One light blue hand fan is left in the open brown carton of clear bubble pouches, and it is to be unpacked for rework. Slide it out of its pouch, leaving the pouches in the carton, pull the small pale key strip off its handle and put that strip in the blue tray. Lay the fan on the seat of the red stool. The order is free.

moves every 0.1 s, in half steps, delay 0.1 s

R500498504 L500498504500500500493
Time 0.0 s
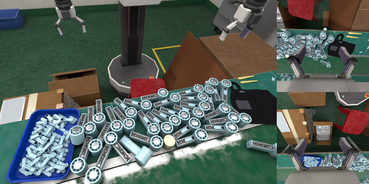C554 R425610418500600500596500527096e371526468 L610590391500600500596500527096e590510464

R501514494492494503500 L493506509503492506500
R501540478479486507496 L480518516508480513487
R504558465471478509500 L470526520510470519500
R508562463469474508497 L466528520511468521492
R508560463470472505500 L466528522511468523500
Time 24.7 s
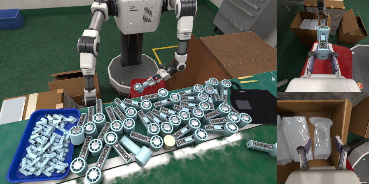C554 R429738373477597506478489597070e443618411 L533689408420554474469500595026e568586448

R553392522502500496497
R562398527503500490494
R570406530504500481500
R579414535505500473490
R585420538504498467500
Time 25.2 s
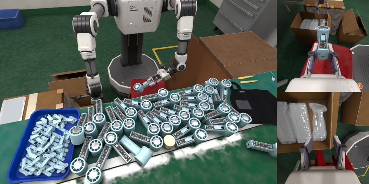C554 R443717379486599507477490597059e445596413 L533689408420554474469500595026e568586448

R589424540504498463490
R593424541503498459500
R593424541505498459490
R591424542505498459500
R593428539504498461492
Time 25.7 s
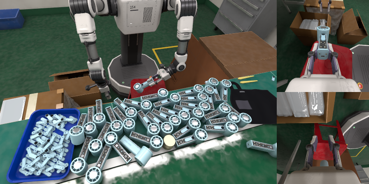C554 R465698389516598510473495596033e445576419 L533689408420554474469500595026e568586448

R597432537504498463500
R601438535504498469496
R607446534503498475500
R610456531502500482500
R614464529
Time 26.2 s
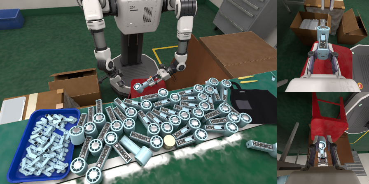C554 R489684398539591513471499596022e454565425 L533689408420554474469500595026e568586448

R616472525
R618474524
R601490522500498496500
R575516519
R546528511
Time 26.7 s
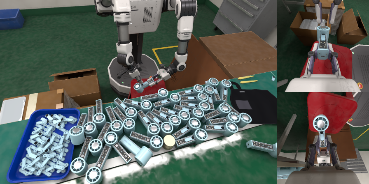C554 R515679404541590513470500595022e483561435 L533689408420554474469500595026e568586448

R521518504
hold
hold
hold
R502504504
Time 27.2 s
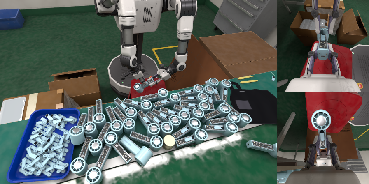C554 R519682404542590513470500595022e488564435 L533689408420554474469500595026e568586448

R506510503
R508514503
R508514501500502500500
R506512503
R504510504
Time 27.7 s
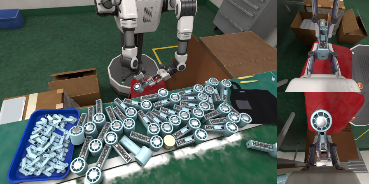C554 R521685405542590513471499596022e490566434 L533689408420554474469500595026e568586448

R502506504
hold
hold
hold
R500500502500500500478
hold
